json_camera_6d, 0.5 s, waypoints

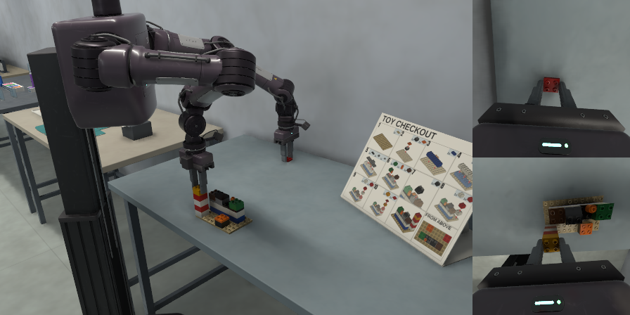R -113 93 1291, 7 93 37, 68 23 -70, 30. L 207 -2 1704, 7 93 37, -66 32 -68, 31. Base. Camera 658, -7 -93 -37
{"right": {"position": [-0.113, 0.093, 1.291], "rotation": [0.729, -0.298, 0.616, 0.681, 0.225, -0.697], "gripper": 0.030}, "left": {"position": [0.207, -0.002, 1.704], "rotation": [0.748, 0.197, -0.634, -0.660, 0.318, -0.680], "gripper": 0.031}, "base": [0.000, 0.000, 0.000]}

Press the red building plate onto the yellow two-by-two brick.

{"right": {"position": [-0.114, 0.083, 1.287], "rotation": [0.729, -0.297, 0.616, 0.681, 0.225, -0.697], "gripper": 0.044}, "left": {"position": [0.206, -0.013, 1.700], "rotation": [0.748, 0.197, -0.633, -0.660, 0.318, -0.681], "gripper": 0.000}, "base": [0.000, 0.000, 0.000]}
